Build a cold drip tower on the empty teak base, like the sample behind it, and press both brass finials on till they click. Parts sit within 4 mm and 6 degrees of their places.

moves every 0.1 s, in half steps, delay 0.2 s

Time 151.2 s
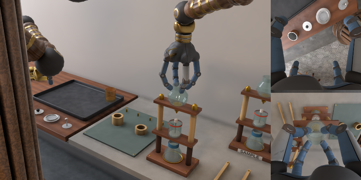C524 R542612525500600500484500599048t500466679i535500678m500534678r467500678e570500433 L366644615500600500594500466195t500610679i610500679m500390679r390500679e416590526

Rt500495500i504500500m500505500r495500500
Rt500489500i511500500m500511500r489500500
Rt500485500i516500500m500516500r484500500
Rt500482501i519500501m500519501r481500501
Rt500485501i516500501m500516501r483500501
Rt500490500i510500500
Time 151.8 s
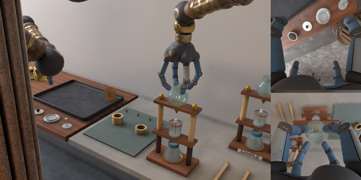C524 R542612525500600500484500599074t500453679i547500678m500546678r454500678e570500433 L366644615500600500594500466195t500610679i610500679m500390679r390500679e416590526

hold
hold
hold
Rm500501500
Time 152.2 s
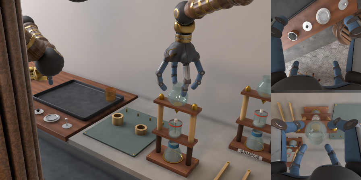C524 R542612525500600500484500599099t500440679i559500679m500559679r441500679e570500433 L366644615500600500594500466195t500610679i610500679m500390679r390500679e416590526

hold
R496486498
R495470496
R487454485
R475444468
R461442448e484454459
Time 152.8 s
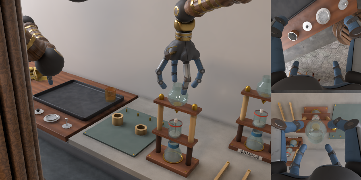C524 R542607524500600500484500599100t500440679i559500679m500560679r441500679e569496431 L366644615500600500594500466195t500610679i610500679m500390679r390500679e416590526

R450446432
R450460432
R456478439
R469498459
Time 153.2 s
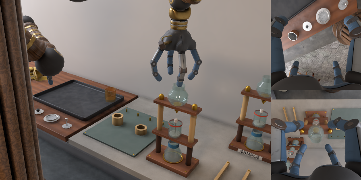C524 R533596513500600501484499599100t500440679i559500679m500560679r441500679e564487419 L366644615500600500594500466195t500610679i610500679m500390679r390500679e416590526

R482516478
R491516491
hold
hold
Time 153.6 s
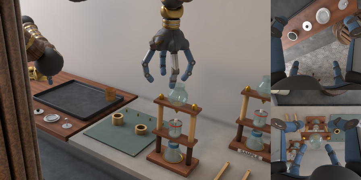C524 R528596505500600501484499599100t500440679i559500679m500560679r441500679e563488414 L366644615500600500594500466195t500610679i610500679m500390679r390500679e416590526

hold
hold
hold
R498500499
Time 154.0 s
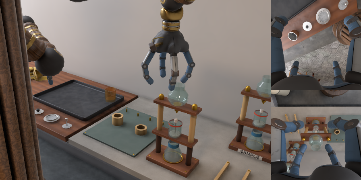C524 R528597505500600500484500599100t500440679i559500679m500560679r441500679e563488414 L366644615500600500594500466195t500610679i610500679m500390679r390500679e416590526

R496502498
hold
R496498498
hold
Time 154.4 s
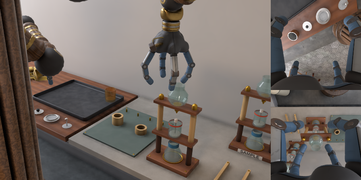C524 R528597505500600500484500599100t500440679i559500679m500560679r441500679e563489414 L366644615500600500594500466195t500610679i610500679m500390679r390500679e416590526

hold
hold
hold
hold
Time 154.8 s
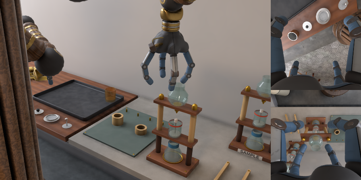C524 R528597505500600500484500599100t500440679i559500679m500560679r441500679e563489414 L366644615500600500594500466195t500610679i610500679m500390679r390500679e416590526

hold
hold
hold
hold
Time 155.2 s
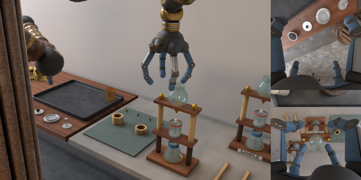C524 R528597505500600500484500599100t500440679i559500679m500560679r441500679e563489414 L366644615500600500594500466195t500610679i610500679m500390679r390500679e416590526

done
